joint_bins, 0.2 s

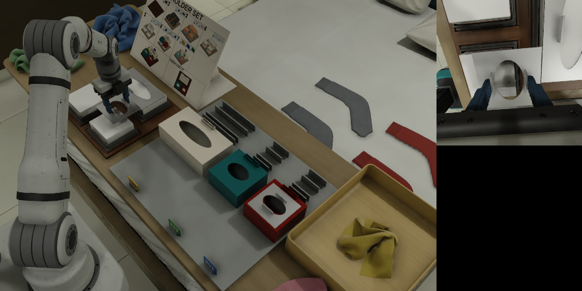R joints -46 44 90 -1 46 -44, 476 427 110, 0 -1 -100, 100 1 0, 57. Torso joints 537. Camera 32 -579 1145, 43 49 -76, 76 -66 0

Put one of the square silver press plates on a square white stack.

115 140 105 128 139 141 103 128
